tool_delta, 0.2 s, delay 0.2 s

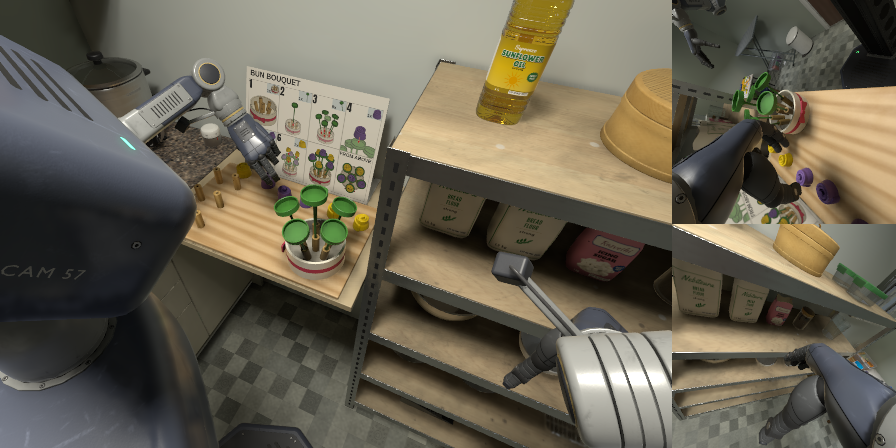R 274 413 180, -3 99 17, 86 -7 51, 96, tips 15 -12 123, 21 106 124, 4 106 125, -13 107 122, -28 104 102. L -155 534 688, 29 92 27, -54 -8 84, 54, tips 15 -12 124, 24 -81 125, 6 -81 126, -10 -40 66, -21 -39 60. Base. Camera 699, 2 72 69, 100 -3 0

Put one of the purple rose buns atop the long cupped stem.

R500500500500500500500t500500500 L497576564495500476499t500500500i500500500m500500500r500500500l500500500 B500500500
